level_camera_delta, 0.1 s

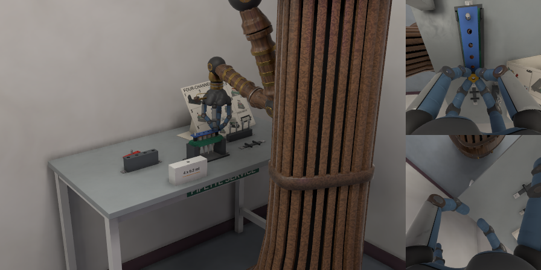R 492 740 2277, 1 100 0, -62 0 79, 32, tips 0 -25 163, 146 0 157, 0 26 163, -146 0 157. L 58 761 2150, 0 100 -1, -98 0 21, 19, tips 0 20 178, 20 0 179, -2 -19 179, -19 0 178. Base. Camera 909, 0 35 94, 100 1 0

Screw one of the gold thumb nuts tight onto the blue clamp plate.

R500500500500500500501t500500500i499500500m500500500r499500500 L500498500500498500485t499495497i492501496m501509496r506499497 B500500500
